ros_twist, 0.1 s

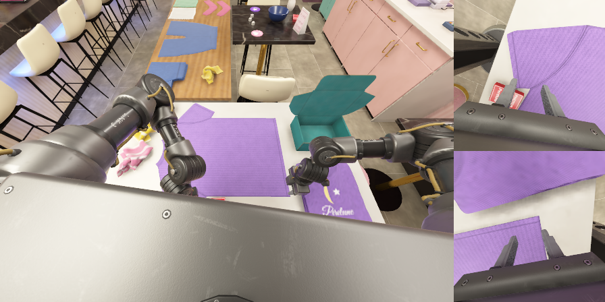R 334 -254 74, 0 0 -100, -99 -14 0, 49. L 211 178 102, 0 0 -100, 92 38 0, 49. Base. Head 8 62. Camera 114 8 767, 46 7 -88, 14 -99 0

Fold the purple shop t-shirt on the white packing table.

right_twist: {linear: {x: 0.002, y: 0.002, z: -0.065}, angular: {x: 0.00, y: 0.00, z: 0.00}}
right_gripper: {position: 0.046}
left_twist: {linear: {x: -0.075, y: 0.028, z: -0.118}, angular: {x: -0.02, y: 0.07, z: 0.74}}
left_gripper: {position: 0.046}
cmd_vel: {linear: {x: 0.000, y: 0.000}, angular: {z: 0.00}}
head: {pan: 0.00, tilt: 0.00}
